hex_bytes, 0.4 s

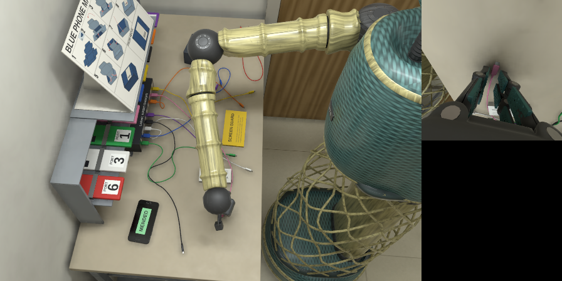R 48 1367 562, 13 95 29, -92 0 39, 21. Base. Camera 1396, 0 85 52, 100 0 0

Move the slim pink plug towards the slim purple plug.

810801831800800800D08800800800
